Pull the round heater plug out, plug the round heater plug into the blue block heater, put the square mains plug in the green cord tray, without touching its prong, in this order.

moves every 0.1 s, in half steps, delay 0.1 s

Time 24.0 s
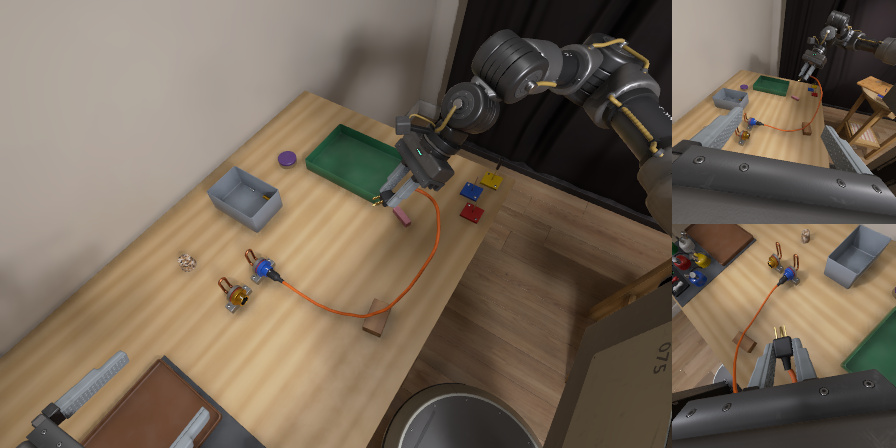C557 R520644366442579480468501595024e616604397 L447609272544533583587508451110e451611165

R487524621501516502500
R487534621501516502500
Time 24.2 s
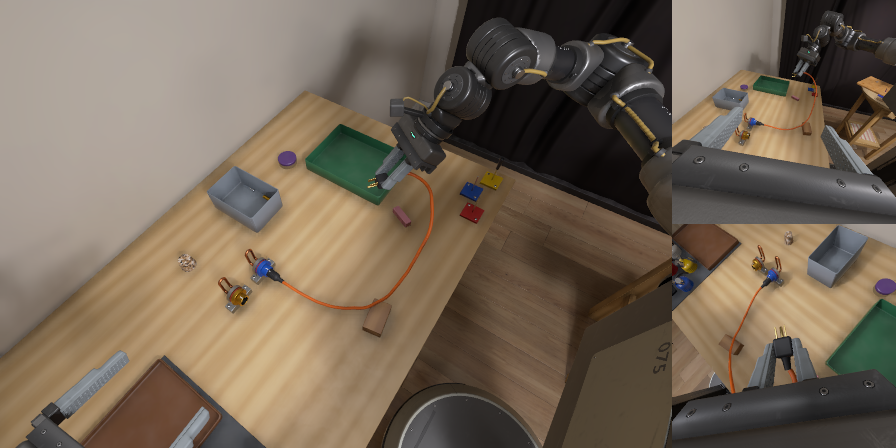C557 R518645377441579483473500596024e618605397 L447609271544533584587508451110e451611165

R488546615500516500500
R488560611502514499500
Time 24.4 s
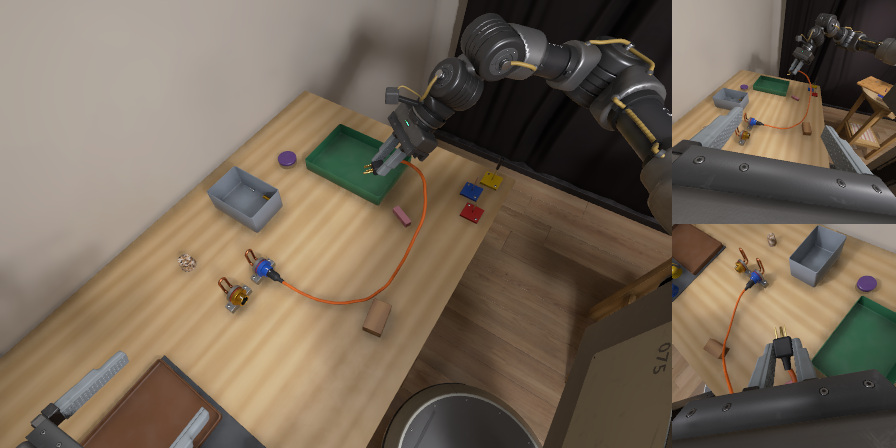C557 R517648388440579486477501597024e618606397 L447609271544533584587508451110e451611165

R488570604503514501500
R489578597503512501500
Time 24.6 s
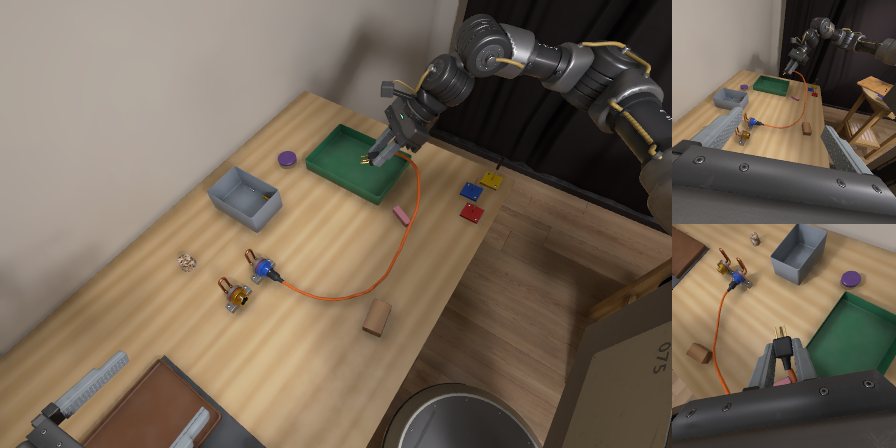C557 R516654399440579488482501598024e617609397 L447609272544533584587508451110e451611165

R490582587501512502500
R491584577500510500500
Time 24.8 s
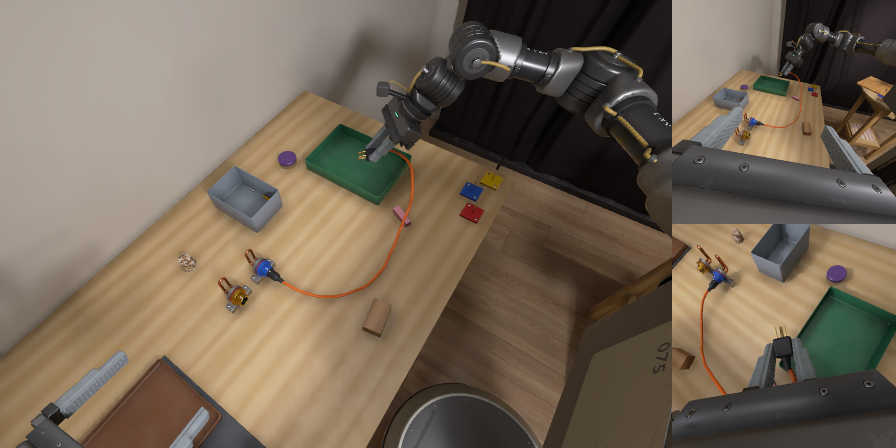C557 R515661407439579491485500599024e615612396 L447609271544533584587508451110e451611165

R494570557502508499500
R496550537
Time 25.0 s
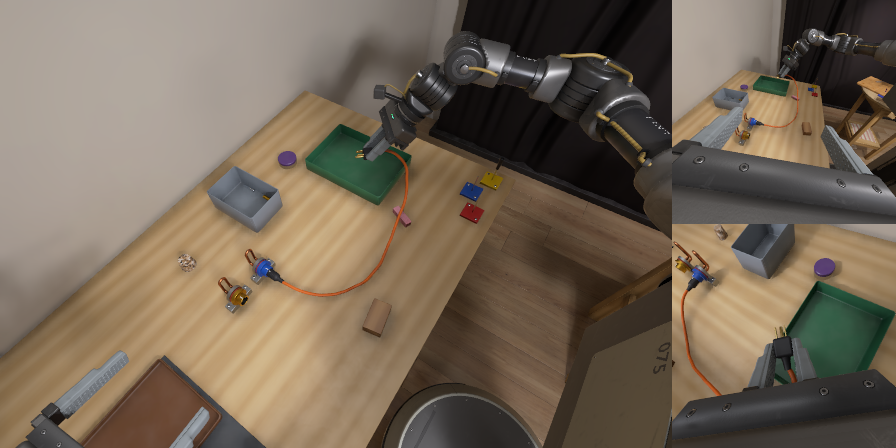C557 R514669415439579492489501599024e613614396 L447609272544533583587508451110e451611165

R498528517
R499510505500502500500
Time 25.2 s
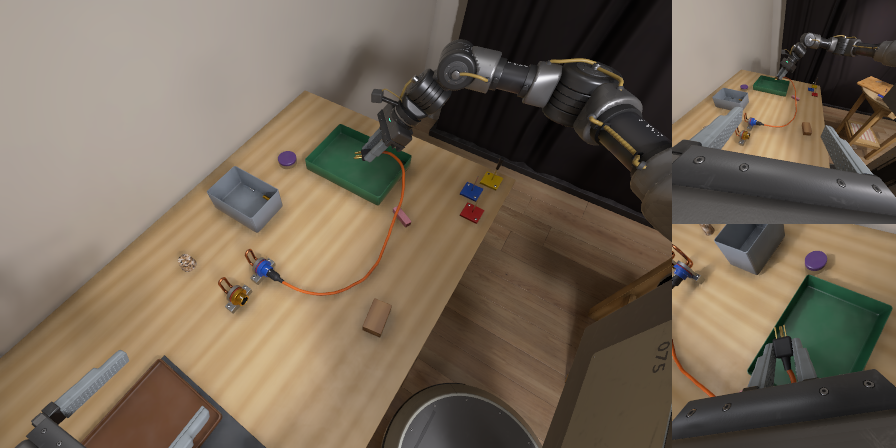C557 R514674418439579494490500599024e612615396 L447609272544533583587508451110e451611165

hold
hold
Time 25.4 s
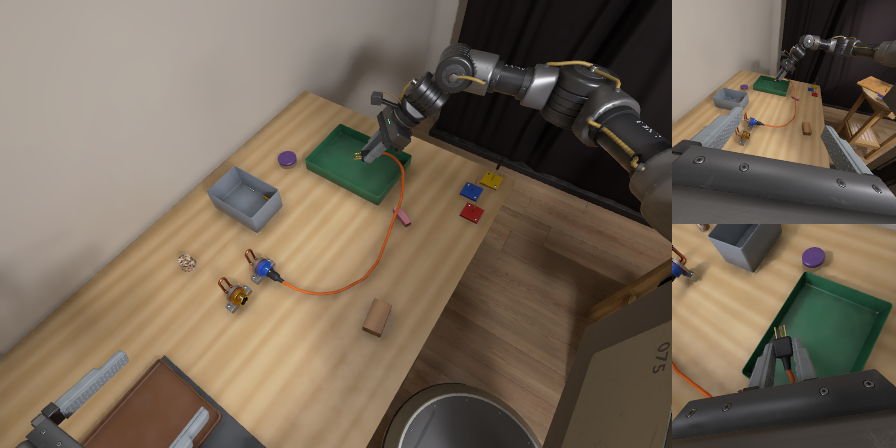C557 R514674418439579494491500600024e611616396 L447609271544533583587508451110e451611165

hold
R501516497
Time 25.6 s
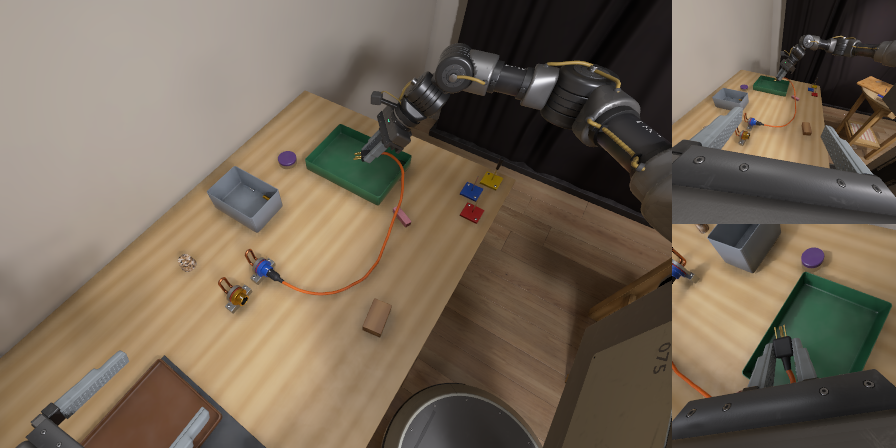C557 R514674418439579494491500600024e611616396 L447609272544533583587508451110e451611165

R500532496
R500554493
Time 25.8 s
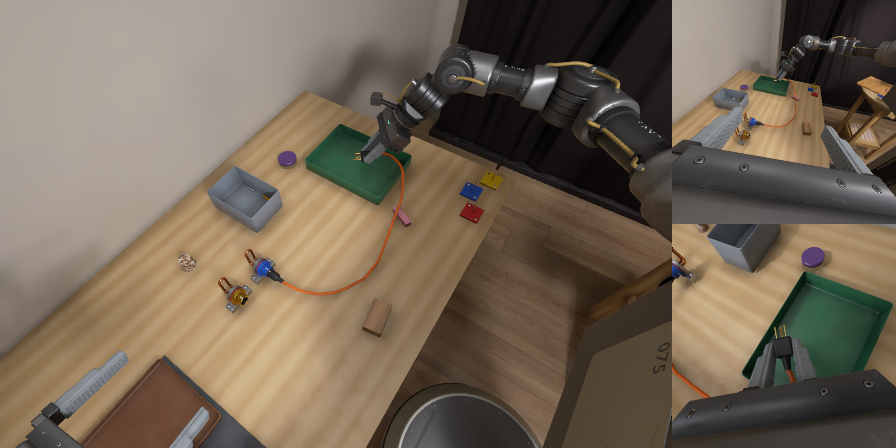C557 R514677418439579494491500600024e611617395 L447609271544533583587508451110e451611165

R499564491
R500564493
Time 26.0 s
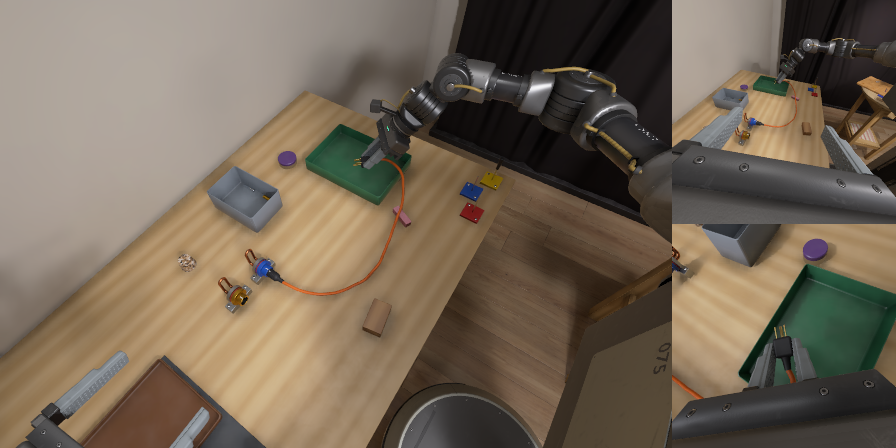C557 R513684417439579494490500600024e611620395 L447609272544533583587508451110e451611165

R501558495
R500546496
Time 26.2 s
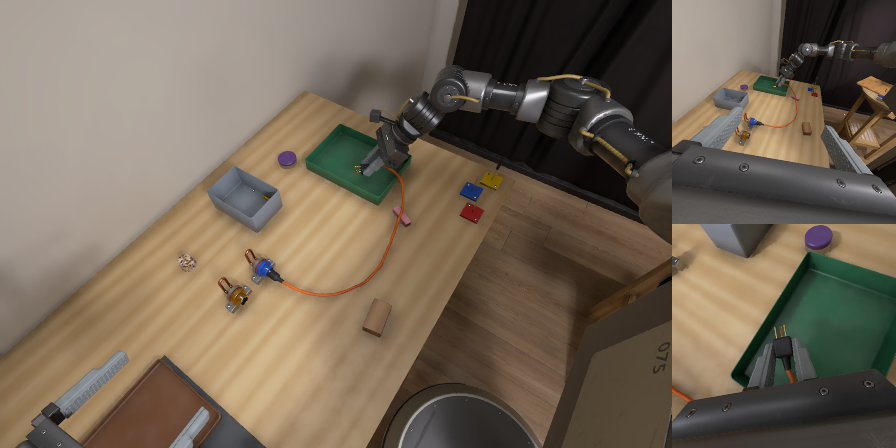C557 R513689416439579494491500600024e611622394 L447609272544533583587508451110e451611165

R500536496
R499530498
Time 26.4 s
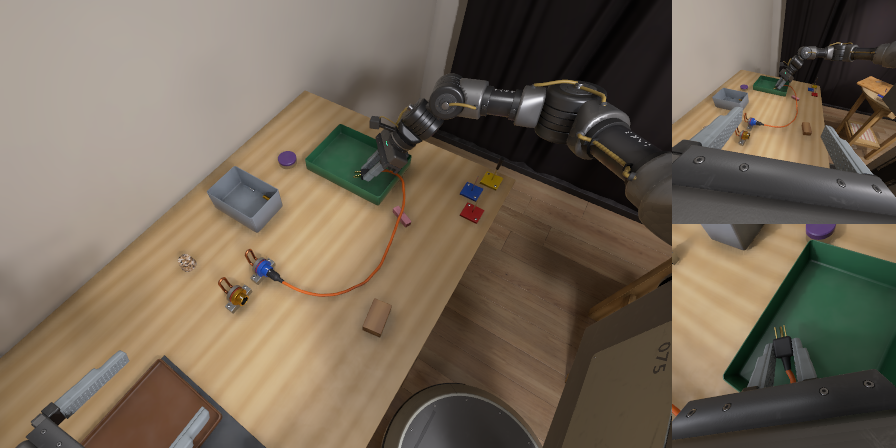C557 R513692416439579494490500600024e610624394 L447609271544533583587508451110e451611165

R500526500
R500518500
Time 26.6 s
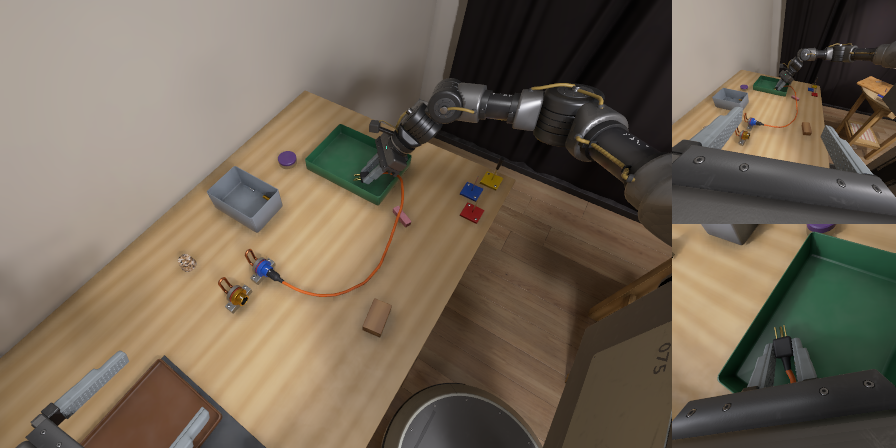C557 R513694416439579494490500600024e610625393 L447609271544533583587508451110e451611165

hold
R500502500501500502500
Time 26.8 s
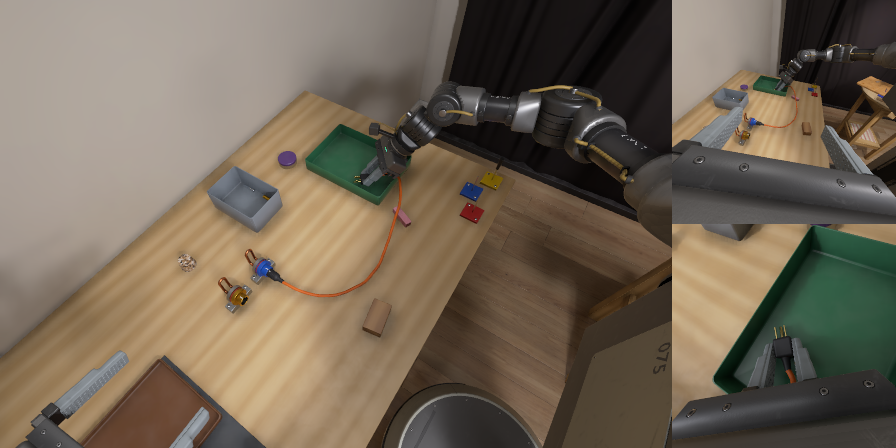C557 R513695416439579494490500600024e609626393 L447609271544533583587508451110e451611165

hold
hold
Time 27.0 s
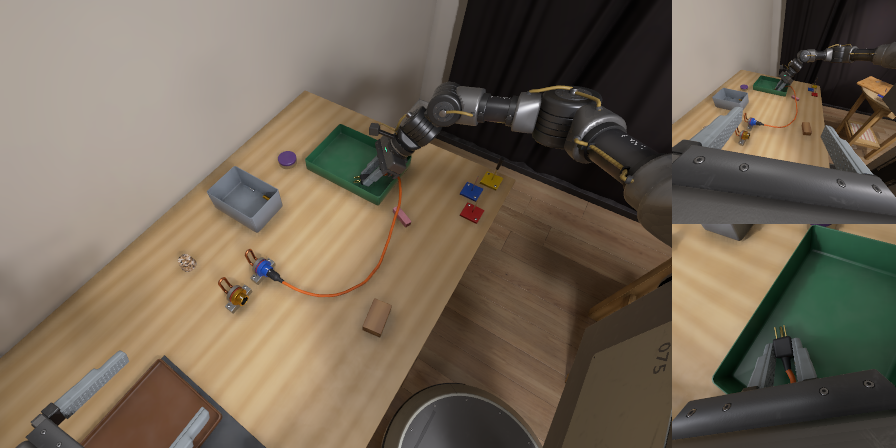C557 R513695416439579494490500600024e610626393 L447609271544533583587508451110e451611165

R501500502500500500534
hold
hold
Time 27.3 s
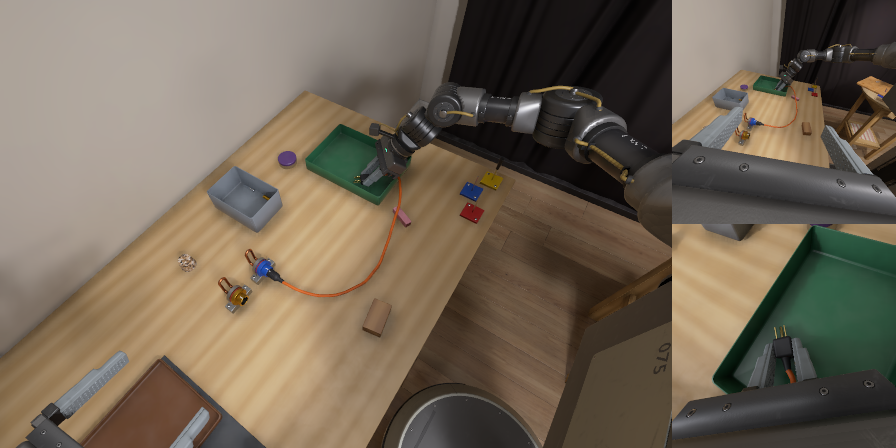C557 R513695416439579494490500600024e610626393 L447609271544533583587508451110e451611165

hold
hold
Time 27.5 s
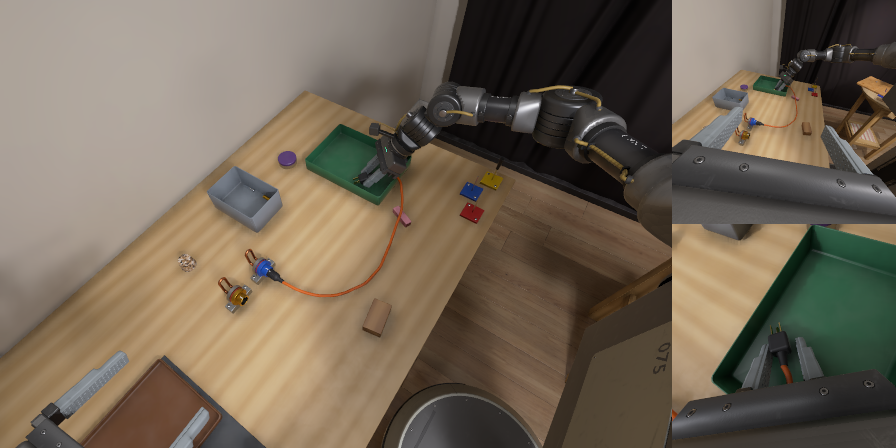C557 R513696416439579494490500600048e610626393 L447609271544533583587508451110e451611165

hold
R500490500
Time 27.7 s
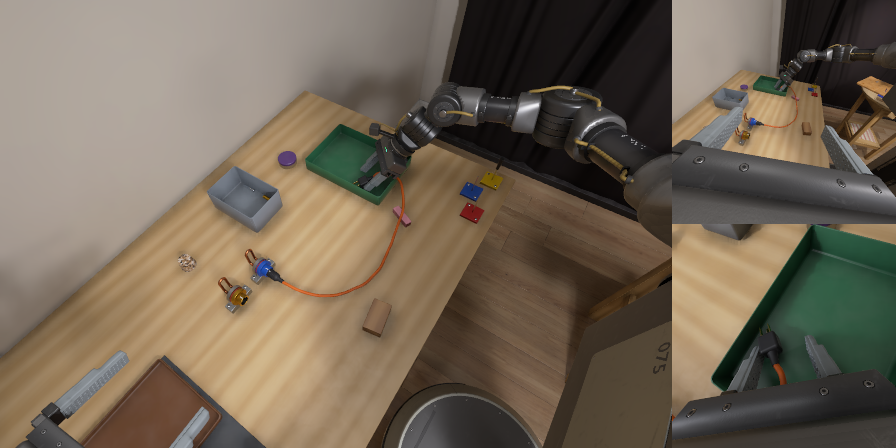C557 R513695416439579494490500600058e610626393 L447609271544533583587508451110e451611165

R500474500
R500454500
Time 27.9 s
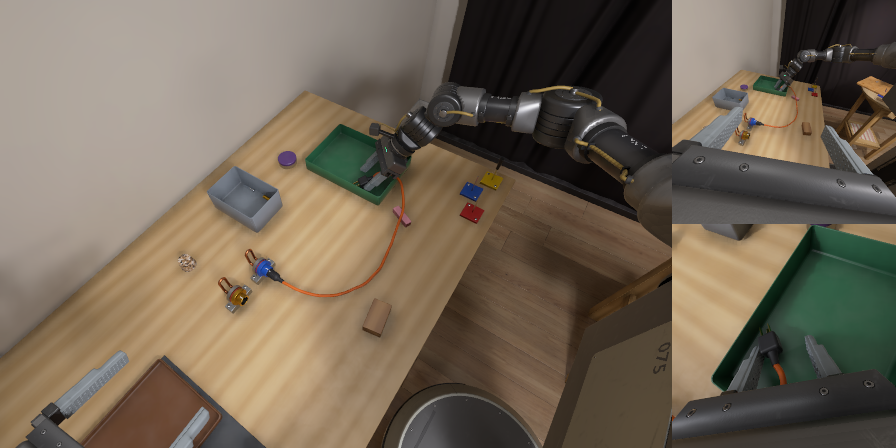C557 R513695416439579494490500600058e610625393 L447609272544533583587508451110e451611165

R500442500
R502436499
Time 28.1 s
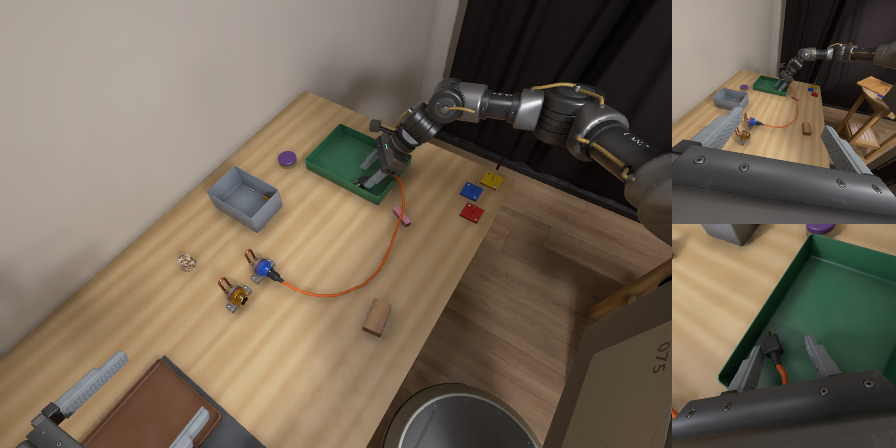C557 R513690416439579494491500600058e611623394 L447609272544533583587508451110e451611165

R505438497
R514434501
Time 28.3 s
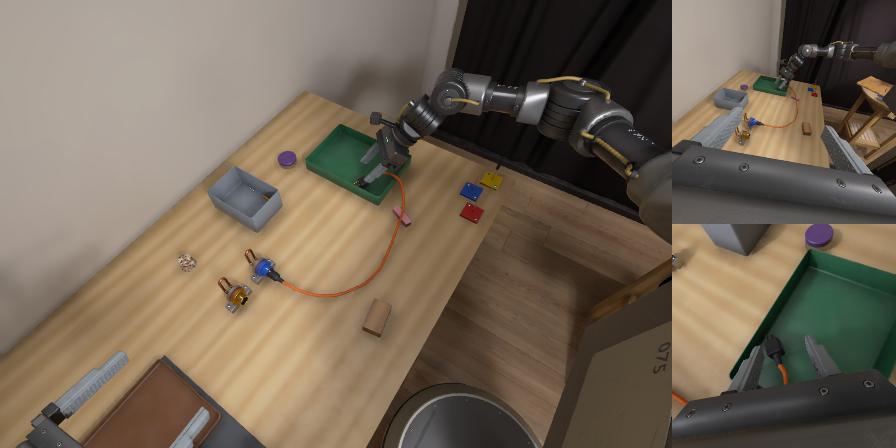C557 R514684416439579494491500600058e612620395 L447609271544533583587508451110e451611165

R524430502
R537422504
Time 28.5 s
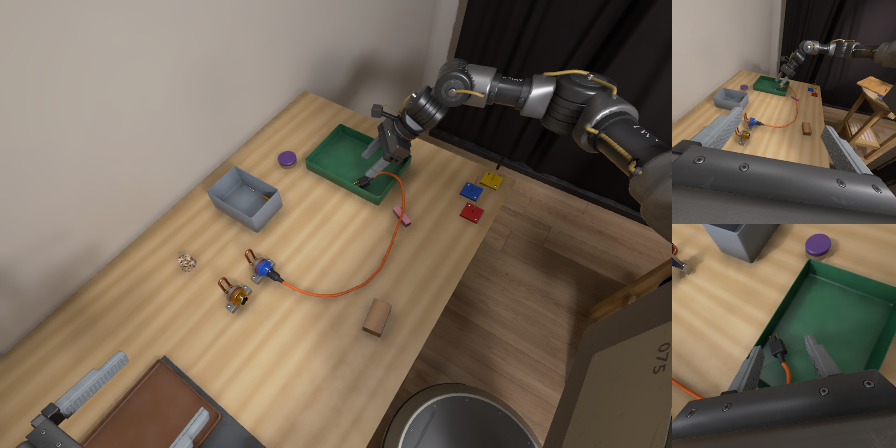C557 R515678416439579494491500600058e615617395 L447609272544533583587508451110e451611165

R550420503
R551426505
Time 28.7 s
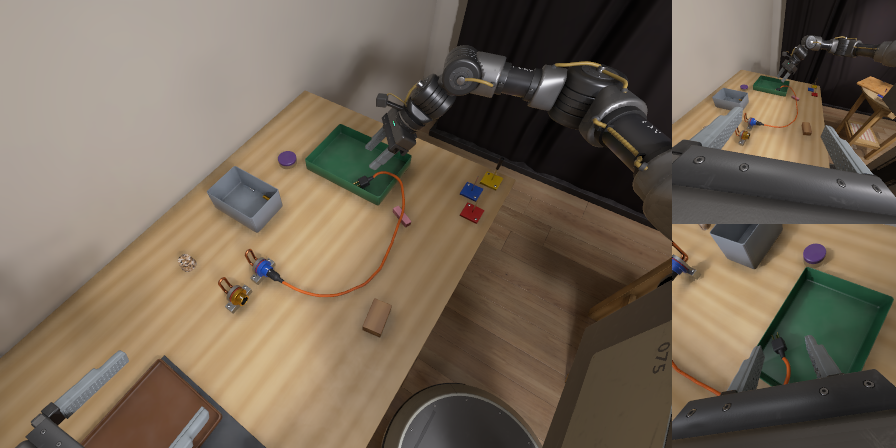C557 R519671417439579494491500600058e619613396 L447609272544533583587508451110e451611165

R541442504
R524466502
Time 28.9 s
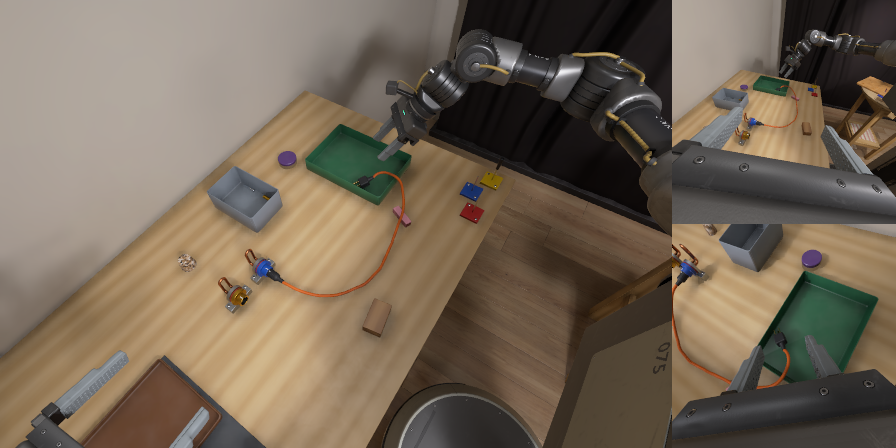C557 R525663417439579495491500600058e623610396 L447609271544533583587508451110e451611165

R510484501
hold
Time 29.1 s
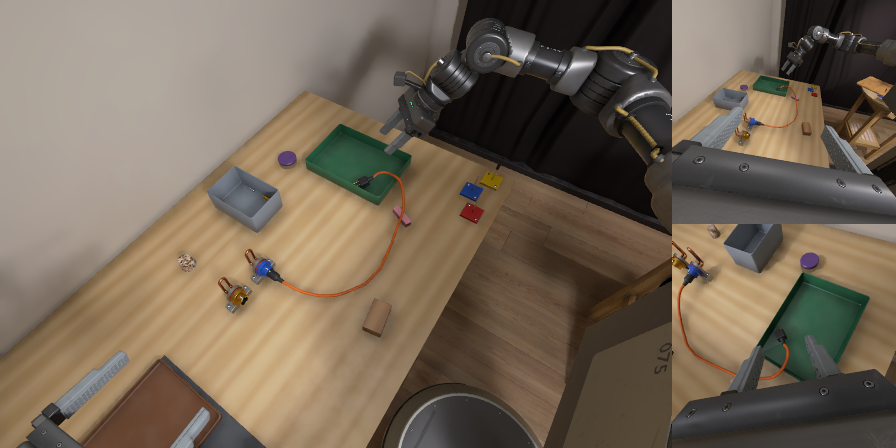C557 R526661417439579494491500600058e624609396 L447609271544533583587508451110e451611165

hold
hold
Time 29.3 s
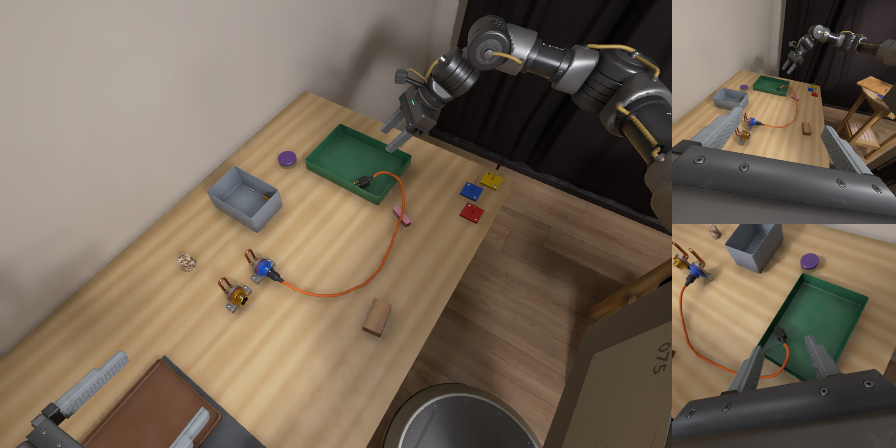C557 R526661417439579494490500600058e624609396 L447609272544533583587508451110e451611165

hold
hold
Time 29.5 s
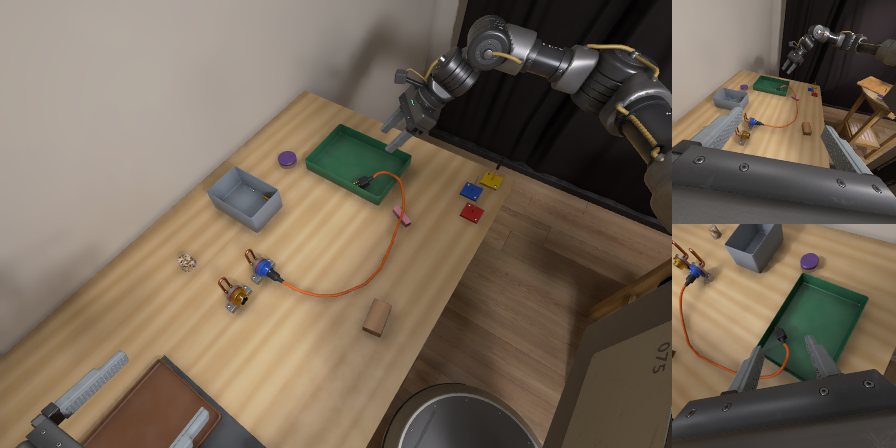C557 R526661417439579494490500600058e624609396 L447609271544533583587508451110e451611165

hold
hold
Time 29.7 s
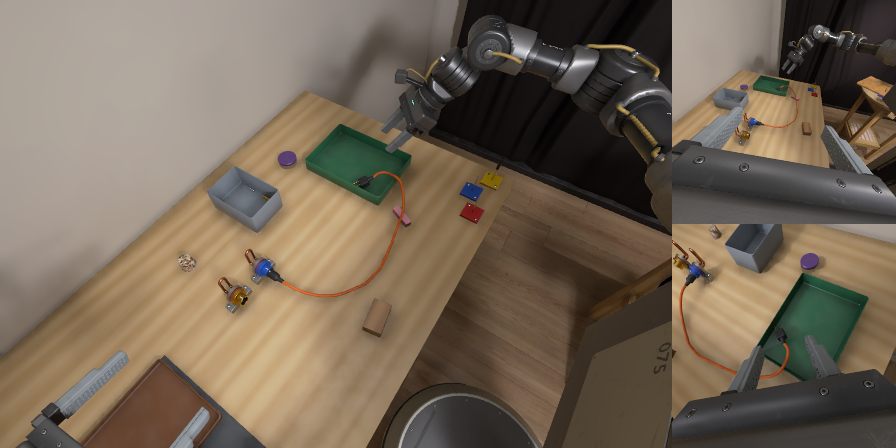C557 R526661417439579494490500600058e624609396 L447609271544533583587508451110e451611165

hold
hold
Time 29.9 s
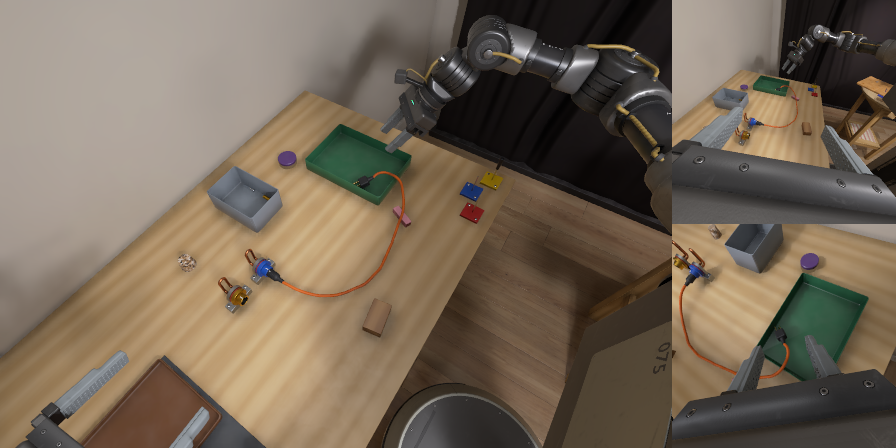C557 R526661417439579494490500600058e624609396 L447609272544533583587508451110e451611165

hold
hold
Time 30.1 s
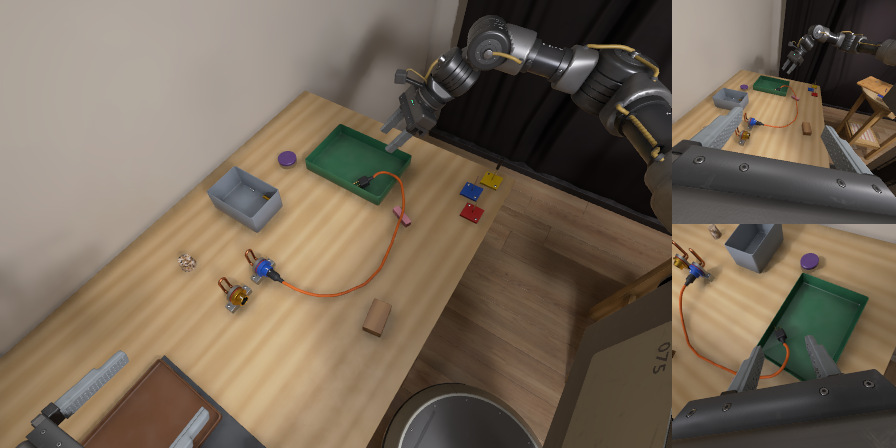C557 R526661417439579494490500600058e624609396 L447609271544533583587508451110e451611165

done
